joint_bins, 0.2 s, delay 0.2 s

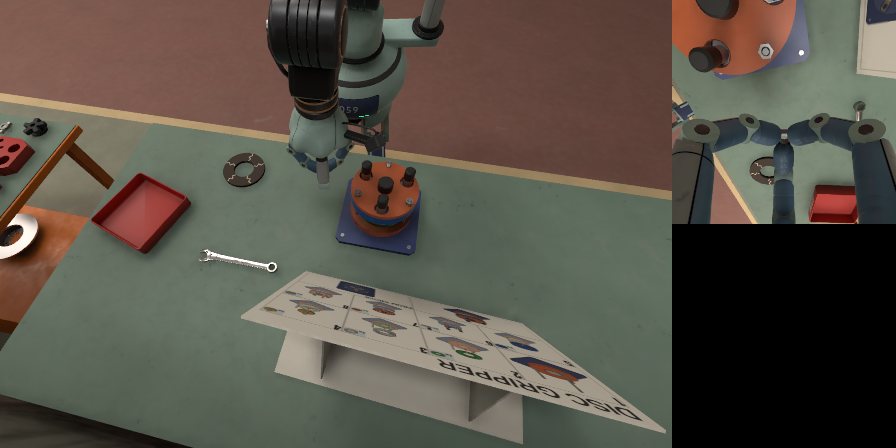R joints 10 15 99 2 57 45, 459 -77 164, 0 0 -100, 57 -82 0, 8, tips 0 -12 132, 10 6 132, -11 6 132. Torso joints 224. Base. Camera 806 -47 614, -48 -2 -88, 1 100 -2

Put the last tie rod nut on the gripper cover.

108 119 142 124 123 145 0 128 128 128 128 128 128 128 128 128 128 128 128 128
